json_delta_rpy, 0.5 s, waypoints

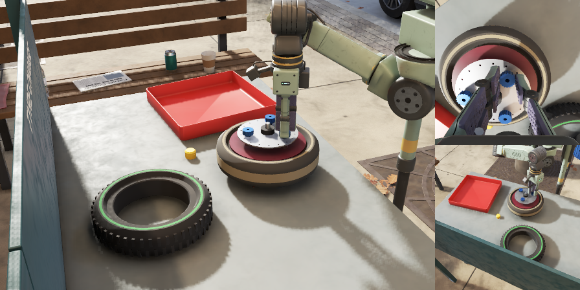R 594 34 1012, 0 0 -100, 46 89 0, 23. Camera 1036 962 1547, -25 -83 -49, -95 31 -4

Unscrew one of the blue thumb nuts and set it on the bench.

{"arm": {"position": {"x": -0.1, "y": -0.1, "z": 0.1}, "rotation": {"roll": 0.0, "pitch": 0.0, "yaw": 68.7}, "grip": 0.13}}
